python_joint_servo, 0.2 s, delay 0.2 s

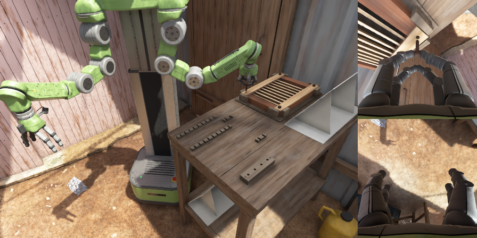R joints 15 6 67 43 111 158 15, 543 -321 121, 0 0 -100, 15 99 0, 126, tips 18 -74 147, 18 74 147, -18 74 147, -18 -74 147. L joints 92 -20 68 76 83 155 92, -47 575 121, -46 6 -88, -9 -100 -2, 9, tips 19 12 146, 18 -13 146, -18 -5 146, -18 5 146. Torso joints 685. Base. Camera 1142 397 722, -79 -16 -59, -14 99 -7
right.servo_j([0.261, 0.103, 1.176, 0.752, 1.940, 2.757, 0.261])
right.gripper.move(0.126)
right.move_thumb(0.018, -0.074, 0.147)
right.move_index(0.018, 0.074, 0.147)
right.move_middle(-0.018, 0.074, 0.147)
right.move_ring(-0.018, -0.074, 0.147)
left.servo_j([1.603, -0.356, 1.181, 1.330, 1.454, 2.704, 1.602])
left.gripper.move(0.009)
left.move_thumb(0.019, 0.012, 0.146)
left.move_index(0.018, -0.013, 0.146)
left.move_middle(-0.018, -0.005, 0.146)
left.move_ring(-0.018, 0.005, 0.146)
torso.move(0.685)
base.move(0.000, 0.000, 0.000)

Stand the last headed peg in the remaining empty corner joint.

left.servo_j([1.596, -0.351, 1.151, 1.340, 1.460, 2.690, 1.622])
left.gripper.move(0.000)
left.move_thumb(0.019, -0.010, 0.134)
left.move_index(0.018, 0.018, 0.128)
left.move_middle(-0.018, 0.023, 0.127)
left.move_ring(-0.018, -0.024, 0.126)
